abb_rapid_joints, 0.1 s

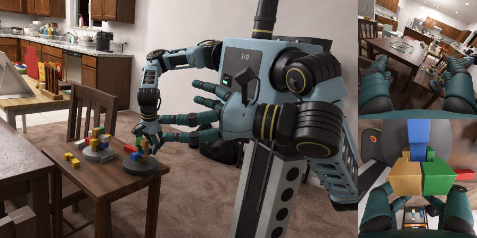R joints 71 56 -102 123 -107 85 -51, 310 -215 824, -19 -15 -97, 53 -85 3, 41, tips 18 -28 131, 19 29 131, -19 18 129, -19 -18 129. L joints -17 26 42 133 -72 69 -115, 406 268 1125, 65 -76 -7, -69 -63 36, 112, tips 19 66 131, 19 -66 131, -19 -66 131, -19 66 131. Torso joints 711. Base. Camera 602 697 1251, -38 -88 -30, -92 36 11
T_ROB_R: MoveAbsJ [71.3,55.7,-102.2,122.9,-107.3,85.2,-51.1], vmax, fine, tool0;
T_ROB_R: g_MoveTo 40.9;
T_ROB_R: Set_thumb [18.4,-27.7,130.9];
T_ROB_R: Set_index [18.6,29.3,131.0];
T_ROB_R: Set_middle [-18.6,18.2,129.3];
T_ROB_R: Set_ring [-18.6,-18.2,129.3];
T_ROB_L: MoveAbsJ [-17.4,26.1,41.9,133.4,-72.4,69.5,-114.5], vmax, fine, tool0;
T_ROB_L: g_MoveTo 111.7;
T_ROB_L: Set_thumb [18.6,66.1,131.0];
T_ROB_L: Set_index [18.6,-66.2,131.0];
T_ROB_L: Set_middle [-18.6,-66.2,131.0];
T_ROB_L: Set_ring [-18.6,66.2,131.0];
Set_torso [711.0];
Set_base [0.0,0.0,0.0];

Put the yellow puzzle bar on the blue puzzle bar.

T_ROB_R: MoveAbsJ [73.0,56.7,-100.8,125.0,-105.1,87.4,-50.8], vmax, fine, tool0;
T_ROB_R: g_MoveTo 102.8;
T_ROB_R: Set_thumb [18.4,-61.7,130.9];
T_ROB_R: Set_index [18.6,65.3,131.0];
T_ROB_R: Set_middle [-18.6,60.2,131.3];
T_ROB_R: Set_ring [-18.6,-60.2,131.3];
Set_base [0.1,-0.2,0.0];
